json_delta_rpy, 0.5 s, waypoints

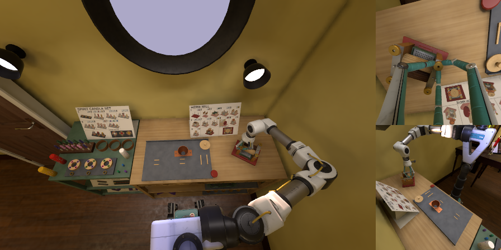R 485 -452 132, 0 0 -100, 69 72 0, 20, tips 0 -16 199, 15 8 199, -14 8 198. Base. Camera 44 -17 1185, 54 -4 -84, -8 -100 -1

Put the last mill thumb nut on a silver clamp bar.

{"arm": {"position": {"x": 0.2, "y": -0.2, "z": -0.6}, "rotation": {"roll": 0.0, "pitch": -0.2, "yaw": -22.7}, "grip": 0.03, "thumb": {"thumb_x": 0.0, "thumb_y": 14.0, "thumb_z": -4.0}, "index": {"index_x": -21.0, "index_y": -11.0, "index_z": -8.0}, "middle": {"middle_x": 18.0, "middle_y": -13.0, "middle_z": -7.0}}, "base": {"forward": -0.1, "left": 0.6, "turn_left": 0.0}}
